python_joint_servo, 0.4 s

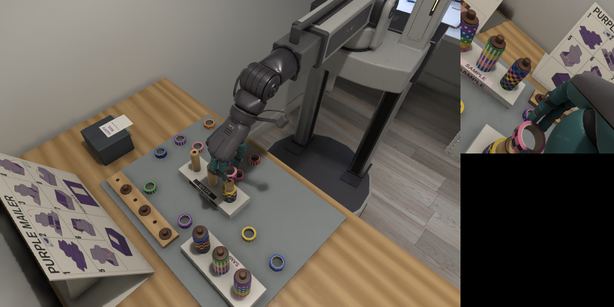R joints 1 92 75 -5 -56 8, 716 -5 165, 0 0 -100, 99 -13 0, 31, tips 15 24 121, 24 71 123, 6 69 122, -8 29 64, -17 31 56. Torso joints 701. Base. Camera 1087 303 805, -49 -41 -77, -62 78 -1
arm.servo_j([0.012, 1.614, 0.075, -0.082, -0.974, 0.139])
arm.gripper.move(0.031)
arm.move_thumb(0.015, 0.024, 0.121)
arm.move_index(0.024, 0.071, 0.123)
arm.move_middle(0.006, 0.069, 0.122)
arm.move_ring(-0.008, 0.029, 0.064)
arm.move_little(-0.017, 0.031, 0.056)
torso.move(0.701)
base.move(0.000, 0.000, 0.000)

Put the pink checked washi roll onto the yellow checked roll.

arm.servo_j([0.010, 1.567, 0.077, -0.092, -0.933, 0.145])
arm.gripper.move(0.016)
arm.move_thumb(0.016, 0.037, 0.118)
arm.move_index(0.023, 0.064, 0.122)
arm.move_middle(0.006, 0.063, 0.120)
arm.move_ring(-0.008, 0.029, 0.063)
arm.move_little(-0.017, 0.031, 0.057)
